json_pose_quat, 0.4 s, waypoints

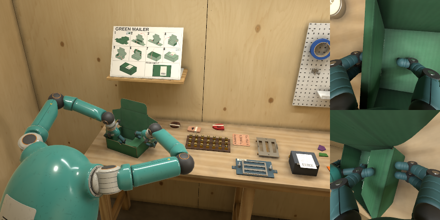R 591 -65 879, 39 60 -70, 29 -80 -53, 41, tips 0 -30 129, 12 27 130, -12 27 130. L 567 118 826, 35 12 -93, 5 -99 -11, 45, tips 0 32 129, 12 -30 130, -12 -31 131. Base. Camera -609 -904 1863, 76 44 -47, 49 -87 -2
{"right": {"position": [0.591, -0.065, 0.879], "rotation": [0.305, -0.920, -0.077, -0.235], "gripper": 0.041, "thumb": [0.000, -0.030, 0.129], "index": [0.012, 0.027, 0.130], "middle": [-0.012, 0.027, 0.130]}, "left": {"position": [0.567, 0.118, 0.826], "rotation": [0.058, -0.982, -0.016, -0.181], "gripper": 0.045, "thumb": [0.000, 0.032, 0.129], "index": [0.012, -0.030, 0.130], "middle": [-0.012, -0.031, 0.131]}, "base": [0.000, 0.000, 0.000]}

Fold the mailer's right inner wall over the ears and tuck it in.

{"right": {"position": [0.600, -0.069, 0.864], "rotation": [0.167, -0.944, -0.049, -0.282], "gripper": 0.034, "thumb": [0.000, -0.027, 0.129], "index": [0.012, 0.023, 0.130], "middle": [-0.012, 0.023, 0.130]}, "left": {"position": [0.566, 0.120, 0.810], "rotation": [0.075, -0.982, -0.014, -0.174], "gripper": 0.060, "thumb": [0.000, 0.047, 0.136], "middle": [-0.012, -0.031, 0.130]}}
